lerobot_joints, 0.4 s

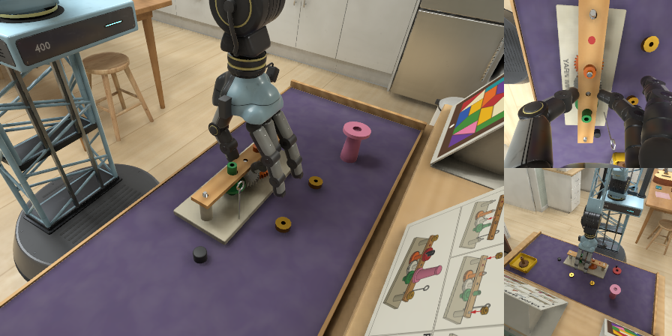R joints 8 36 6 108 -7 35 6, 697 -44 884, 1 -1 -100, 100 -8 1, 30, tips 0 -27 175, 30 98 176, 0 26 177, -30 95 176. Torso joints 491. Camera 934 -464 1277, -35 67 -65, 87 49 4
{"j1.pos": 8.4, "j2.pos": 36.3, "j3.pos": 5.8, "j4.pos": 107.9, "j5.pos": -6.5, "j6.pos": 35.5, "j7.pos": 6.0, "grip.pos": 19, "thumb_x.pos": 0.0, "thumb_y.pos": -27.2, "thumb_z.pos": 175.2, "index_x.pos": 30.3, "index_y.pos": 97.7, "index_z.pos": 175.5, "middle_x.pos": 0.0, "middle_y.pos": 25.7, "middle_z.pos": 177.3, "ring_x.pos": -30.3, "ring_y.pos": 95.0, "ring_z.pos": 176.0, "t1.pos": 491.2}

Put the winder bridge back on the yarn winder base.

{"j1.pos": 8.3, "j2.pos": 36.4, "j3.pos": 5.8, "j4.pos": 108.0, "j5.pos": -6.6, "j6.pos": 35.2, "j7.pos": 6.0, "grip.pos": 19, "thumb_x.pos": 0.0, "thumb_y.pos": -28.2, "thumb_z.pos": 175.2, "index_x.pos": 30.3, "index_y.pos": 97.9, "index_z.pos": 175.4, "middle_x.pos": 0.0, "middle_y.pos": 26.4, "middle_z.pos": 177.9, "ring_x.pos": -30.3, "ring_y.pos": 94.6, "ring_z.pos": 176.1, "t1.pos": 491.3}
